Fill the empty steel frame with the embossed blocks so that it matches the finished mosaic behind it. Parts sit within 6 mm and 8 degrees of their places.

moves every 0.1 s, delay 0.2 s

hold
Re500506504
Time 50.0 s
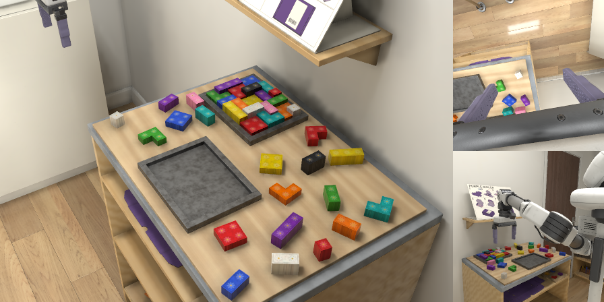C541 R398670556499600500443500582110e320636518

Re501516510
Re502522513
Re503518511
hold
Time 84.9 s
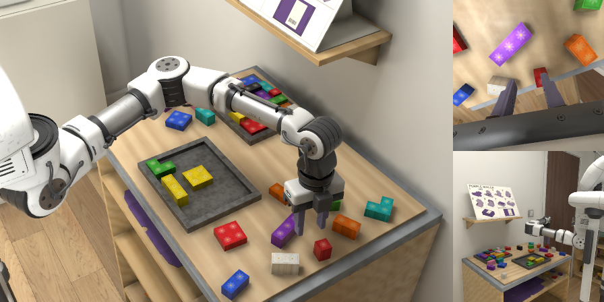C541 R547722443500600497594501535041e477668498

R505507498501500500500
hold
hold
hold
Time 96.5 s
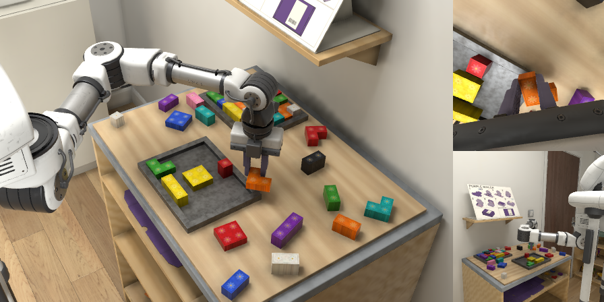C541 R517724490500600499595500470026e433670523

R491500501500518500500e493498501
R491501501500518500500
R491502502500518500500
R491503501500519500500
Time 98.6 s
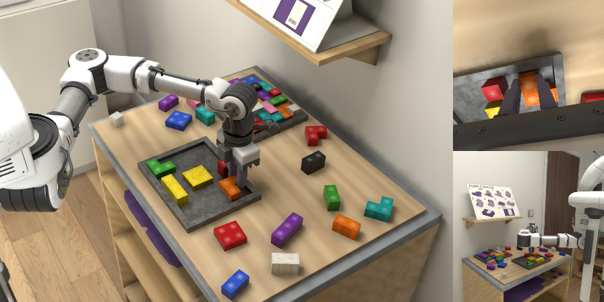C541 R507732491499600500553500415026e424676524

R501505500
R501504500
R500503500
hold
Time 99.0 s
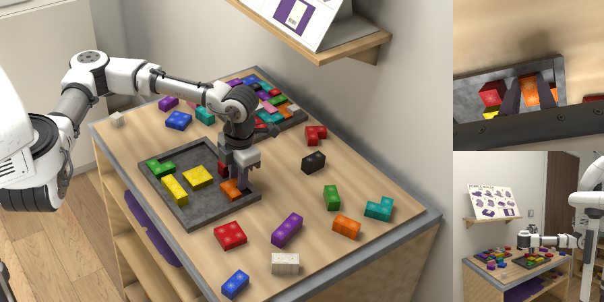C541 R508734491499600500553500415026e424677524

hold
R500501500500500500510
R500501500500500500508
hold
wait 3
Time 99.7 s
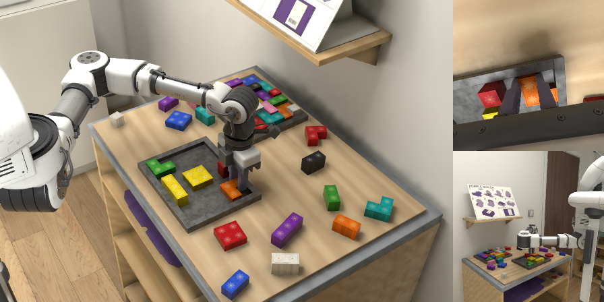C541 R508735491499600500553500415033e424677524

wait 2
R500491500
R501481500
R505472498500499500500
R514468496500497500535e516480497
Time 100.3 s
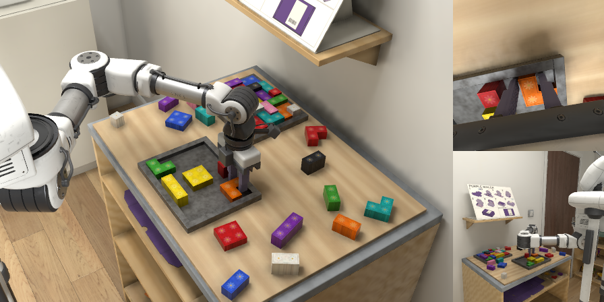C541 R508732491499600500553500415034e424675524

R530475492500493500500
R544486488500490500500
R552496486500489500500
R554500486500488500500e553498482
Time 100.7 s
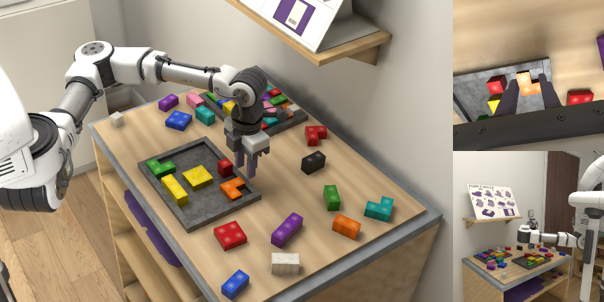C541 R517721489499600500559500419046e436669522

R554502486500488500500e550496479
R554502486500488499500
R554503486501488499500
R554503486501488499500
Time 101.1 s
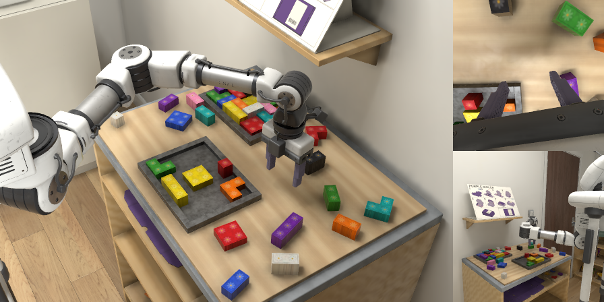C541 R539721483498600499572501430069e458668513

R554503486500488499500
R554503486500488499500e545500460
R553504486501488499500e545499454
R552504487501489499500e544499447
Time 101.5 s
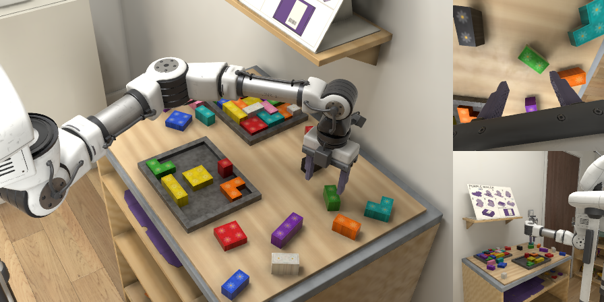C541 R562722476499600499583500444069e478669497

R545508489500490499500
R536510491500492499500
R523513495501495500500
R513512498501497500500
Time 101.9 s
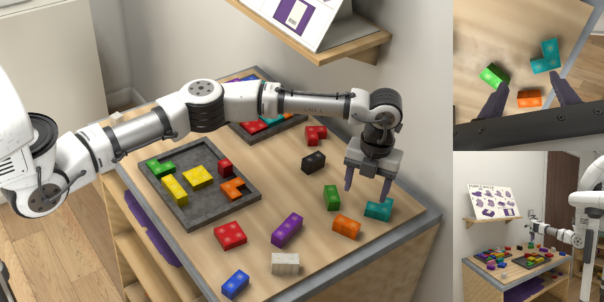C541 R582724471499600499591500458069e494670475

R506508500
hold
hold
hold
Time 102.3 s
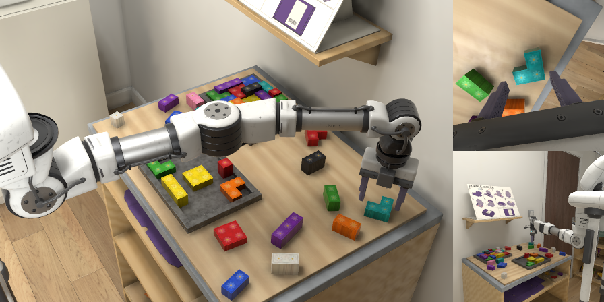C541 R587728469499600500592501461069e497672467

R501506501
R501511501
R501513500
R500512500
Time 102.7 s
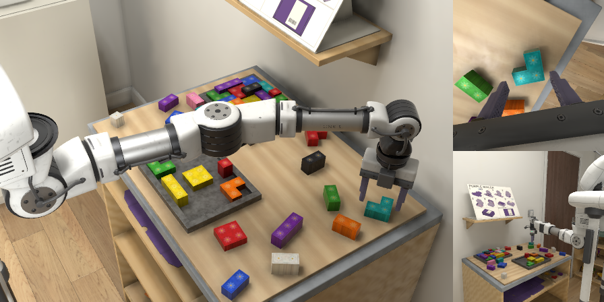C541 R587729470499600500592501461069e498673467

R500510500
R500507501
hold
hold
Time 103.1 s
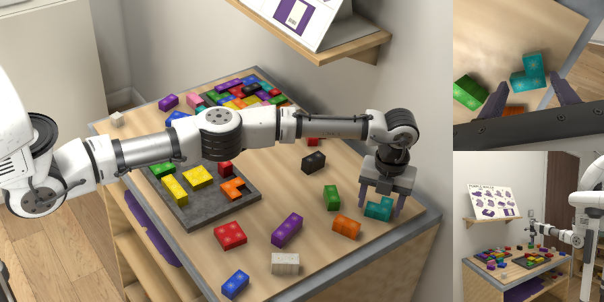C541 R587734470499600500592501461069e498675467

R500500500500501499474
hold
R500500500500500500500
hold
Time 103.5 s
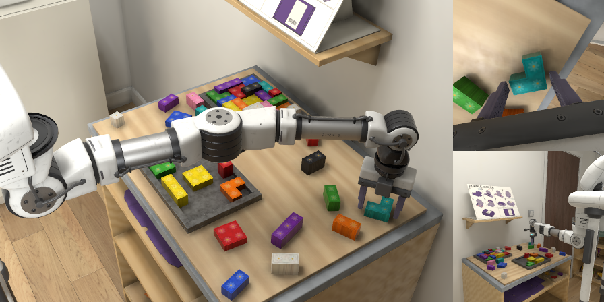C541 R588734470500600500592500460069e497676468

hold
hold
hold
hold
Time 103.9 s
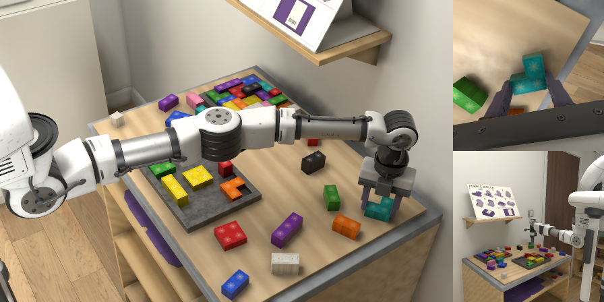C541 R588734470500600500592500461054e497676468

R497493500
R493484501500501500500
R485476502500503500500
R475472502500505500500e479485540
R463473503500507500500e470483549
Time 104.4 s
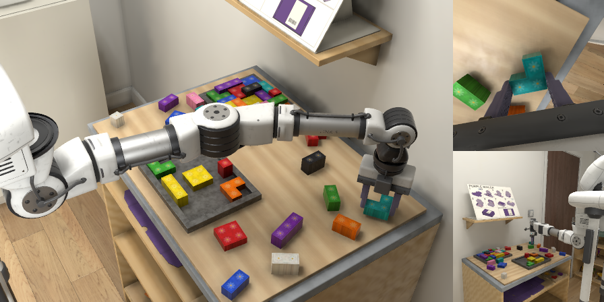C541 R586730470500600500591500460054e494673474

R454477503499508501500e465485549
R448486504499509501500
R446494504499510501500
R444500504500510501500
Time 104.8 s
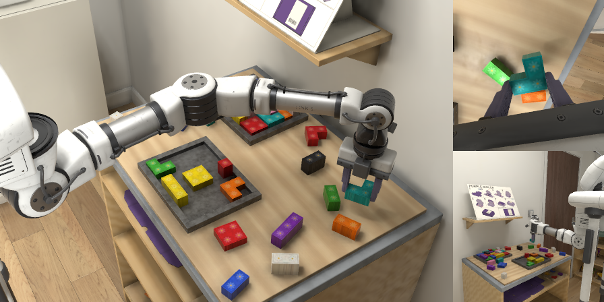C541 R569720471500600500587500450054e480667495

R444500503500510501500e457499534
R444500503499510501500e457499530
R444500504499510501500e455499527
R444501504500510501500e454500524
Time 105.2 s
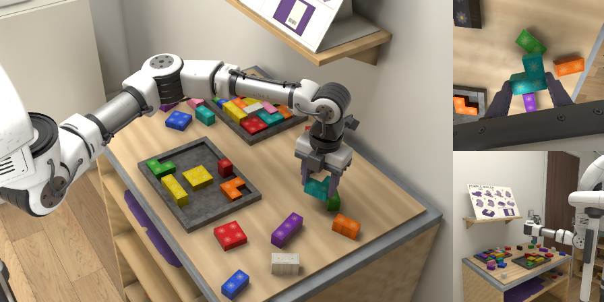C541 R546719473500600501579500438054e461667511

R445502504500511501500e454502521
R445502504499511501500e454505518
R445502504499510501500e453504515
R445503503500510501500e451505513
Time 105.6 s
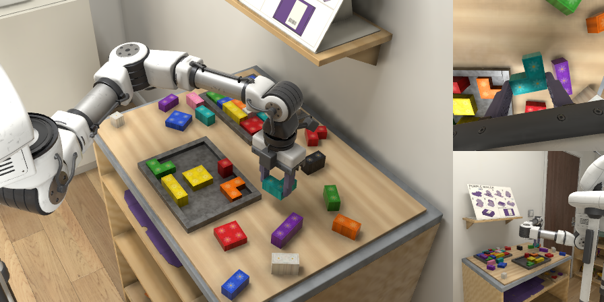C541 R523720475500600500568500427054e442668520

R447505503500510501500e453504509
R455508503500508500500
R465511502499506500500
R477513501499504501500
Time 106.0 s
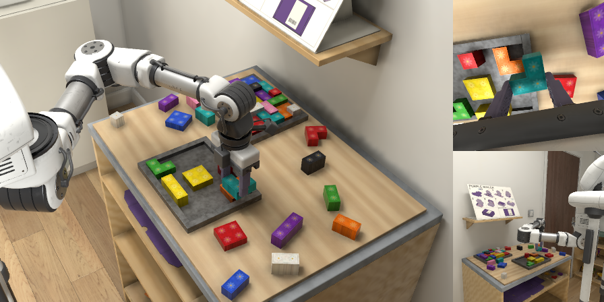C541 R500721476500600500557501418054e422670524

R487512501500503501500
R494508501
hold
hold
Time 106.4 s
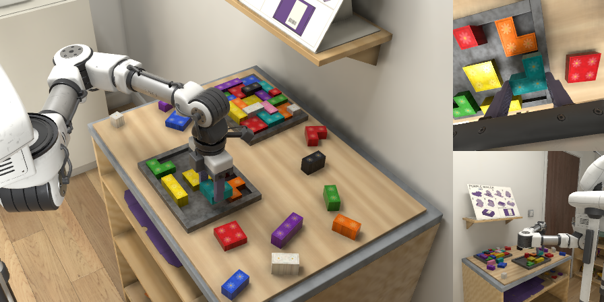C541 R492726477499600500553500415054e415674525

hold
R501500500
R501502500
R501503500
R500505500
R500505500
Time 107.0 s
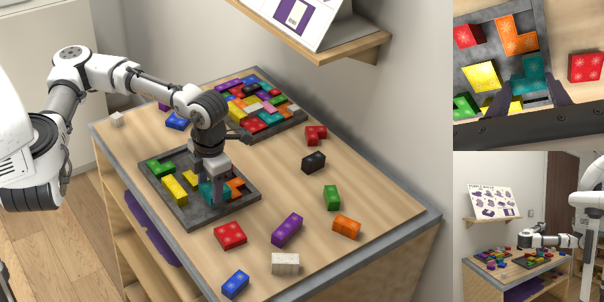C541 R492727477499600500553500415054e416674525

R500505501
R500505501
R500505501
R500505500
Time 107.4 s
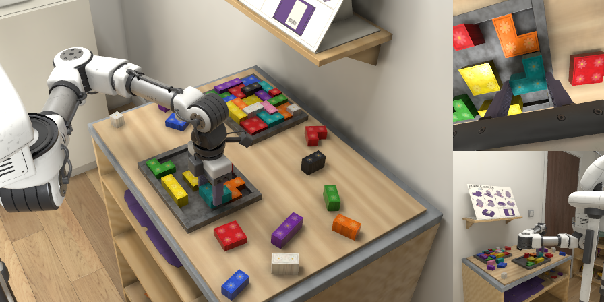C541 R492729477499600500553500415054e415675525

R500505500
R501505499
R501505499
R501504499
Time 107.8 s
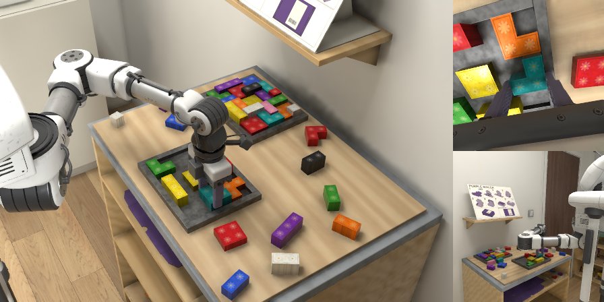C541 R492731477499600500553500415054e415677525

R500503500
hold
hold
R500500500500500500510
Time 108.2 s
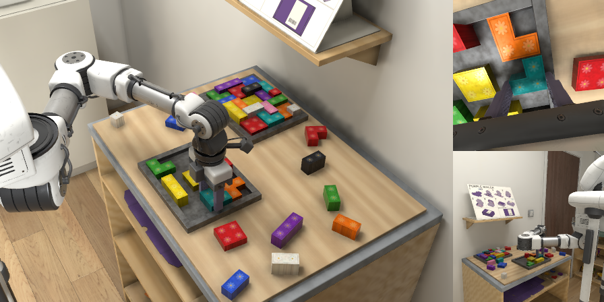C541 R492733477499600500553500415054e416677525

R500500500500500500508
hold
hold
hold
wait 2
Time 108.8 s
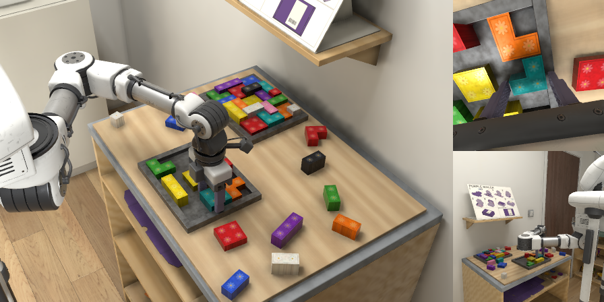C541 R492733477499600500553500415064e416677525

hold
hold
hold
R500492500
R501483498
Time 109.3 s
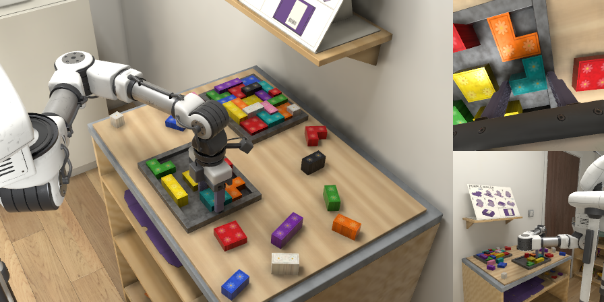C541 R492733477499600500553500415062e416677525

R507478489500501500500
R514478478500503500507e528485498
R521485466500504500500e542484495
R525494460500505500500e548491493
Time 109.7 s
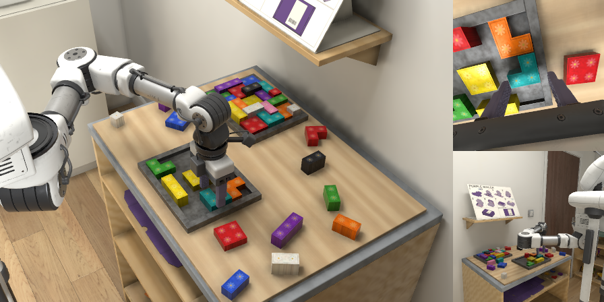C541 R495725473500600500551500414062e422673524

R524503463500505500500e547498490
R519508470500504500500
R513511480
R507511489500501500500
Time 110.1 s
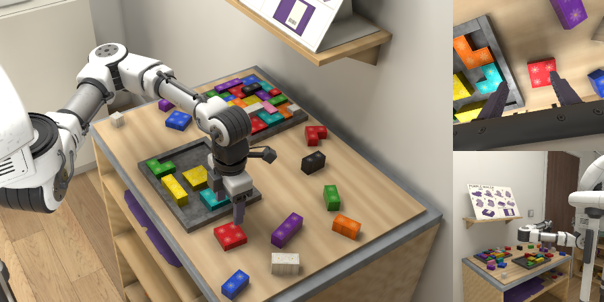C541 R504725457499600500545501411069e440671521

R503507495
hold
R500500500
hold
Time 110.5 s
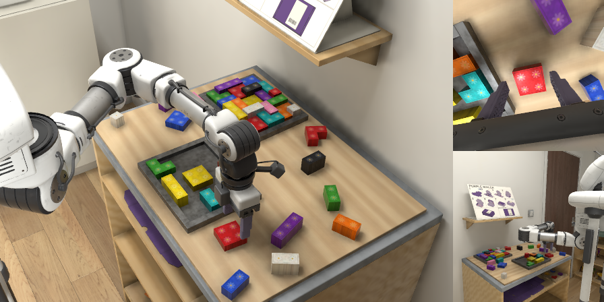C541 R506728454499600501544501410069e444672519

R500501501
R500506500
R500511500
R500513500499501499500
